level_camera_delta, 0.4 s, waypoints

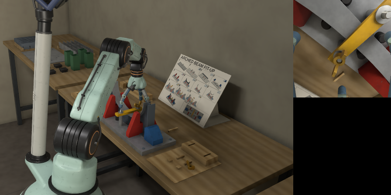R -22 730 1592, 2 100 -4, -73 4 68, 142, tips 0 -82 146, 71 41 146, -70 40 146. Base. Camera 1706, 1 40 92, 100 -4 0

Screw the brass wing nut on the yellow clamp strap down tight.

R442468486487544508500t500500500i499499500m500500500
